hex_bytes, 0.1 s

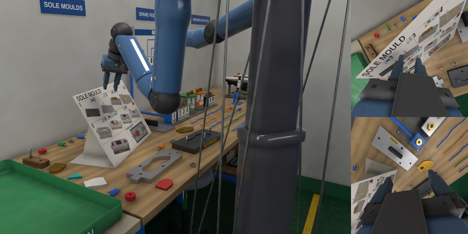R -54 231 1497, 0 100 0, 95 0 32, 94. L -258 196 1168, -30 91 30, 90 16 40, 31. Base. Camera 477, 0 27 96, 100 -1 0

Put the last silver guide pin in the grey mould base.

8008008008008008000008266A380F8477FB81FAC5800800800
